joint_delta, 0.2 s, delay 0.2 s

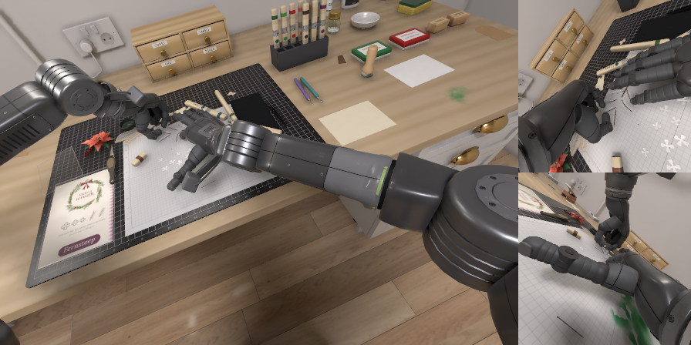R joints 100 -19 -95 64 -130 26 -143, 511 372 -15, 16 41 -90, 34 83 44, 96, tips 122 1 32, 21 111 122, 4 153 102, -18 145 97, -38 124 85. L joints 108 90 -87 106 72 -59 31, 527 493 11, 1 0 -100, -98 -18 -1, 3, tips 18 -34 107, 18 -61 108, 6 -43 75, -10 -40 66, -21 -39 59. Torso joints 91. Camera 235 41 390, 52 34 -79, 40 -91 -13

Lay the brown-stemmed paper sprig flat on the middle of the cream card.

R500500500500501500499500t500500500i500499501r500499501 L494492508544409431684505t500504500i499497500m500500500r500500499l500499500
